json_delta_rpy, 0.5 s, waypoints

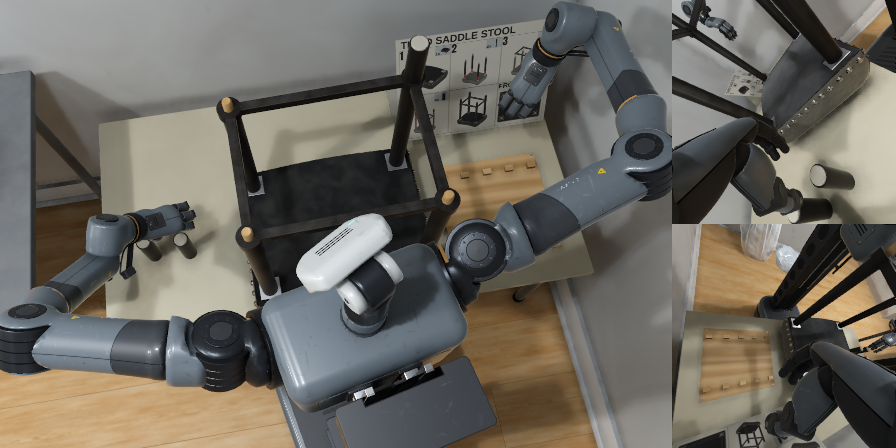R 416 -548 373, 27 -25 -93, -52 78 -36, 53, tips 17 12 123, 27 81 124, 6 81 124, -16 82 121. L 488 287 178, 29 1 -96, -3 100 0, 53, tips 16 -12 123, 27 -82 125, 6 -81 125, -16 -81 121. Base. Camera -111 105 1550, 32 -12 -94, -37 -93 0

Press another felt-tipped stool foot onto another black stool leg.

{"right": {"position": {"x": -0.3, "y": -0.3, "z": -0.9}, "thumb": {"thumb_x": 0.2, "thumb_y": -0.4, "thumb_z": -0.2}, "index": {"index_x": -0.3, "index_y": 0.2, "index_z": 0.0}, "middle": {"middle_x": 0.0, "middle_y": -0.6, "middle_z": 0.0}, "ring": {"ring_x": 0.0, "ring_y": 0.1, "ring_z": 0.0}}, "left": {"position": {"x": -1.4, "y": 0.4, "z": -36.5}, "rotation": {"roll": -0.9, "pitch": -0.9, "yaw": -0.6}, "thumb": {"thumb_x": 0.1, "thumb_y": -0.1, "thumb_z": 0.0}, "index": {"index_x": 0.0, "index_y": -0.2, "index_z": 0.0}, "middle": {"middle_x": 0.0, "middle_y": -0.5, "middle_z": 0.1}, "ring": {"ring_x": 0.3, "ring_y": -0.2, "ring_z": 0.0}}, "base": {"forward": -0.2, "left": 0.0, "turn_left": 0.0}}
